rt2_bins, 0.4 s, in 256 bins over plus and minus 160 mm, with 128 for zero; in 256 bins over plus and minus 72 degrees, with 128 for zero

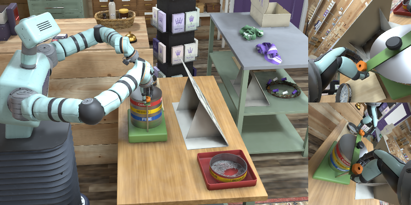R 554 -69 1006, 0 -2 -100, 38 93 -2, 36, tips 12 15 104, 18 63 105, 3 64 106. L 556 128 1004, 0 -1 -100, -99 -16 0, 35, tips 13 -16 105, 18 -63 106, 4 -64 105. Base. Camera 487 -1530 1847, 6 86 -51, 100 -7 -1

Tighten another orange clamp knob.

0 129 128 128 129 128 186 176 128 131 128 128 126 128 128 124 128 128 128 129 128 128 185 211 128 124 128 128 131 128 128 131 128 128 128 128
